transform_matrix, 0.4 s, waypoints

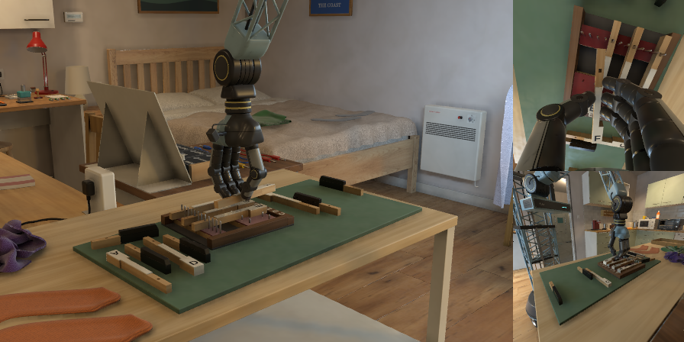R 771 40 95, -5 5 -100, 98 -19 -6, 8, tips 0 -17 175, 30 15 178, 0 14 178, -30 13 178. Camera 144 1132 473, 46 -85 -26, -88 -47 0
matrix: 0.196 0.979 -0.046 0.771 0.980 -0.194 0.054 0.040 0.044 -0.056 -0.997 0.095; gripper: 0.008; thumb: 0.000 -0.017 0.175; index: 0.030 0.015 0.178; middle: 0.000 0.014 0.178; ring: -0.030 0.013 0.178

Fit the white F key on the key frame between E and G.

matrix: 0.377 0.926 -0.032 0.804 0.924 -0.374 0.072 0.078 0.055 -0.057 -0.997 0.086; gripper: 0.000; thumb: 0.000 -0.009 0.172; index: 0.030 0.010 0.176; middle: 0.000 0.010 0.176; ring: -0.030 0.009 0.176
